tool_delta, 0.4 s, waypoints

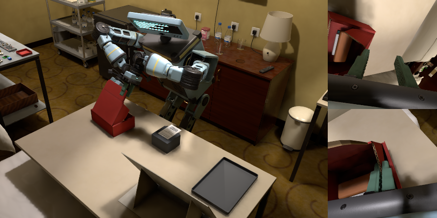R -328 972 1579, -60 62 -50, -58 9 81, 2. L -190 849 1407, -42 83 -38, -44 -55 -71, 50. Base. Camera 1109, 1 56 83, 100 -3 0

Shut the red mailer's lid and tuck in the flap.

R499501501500498500498 L408477499501501524500 B500500500
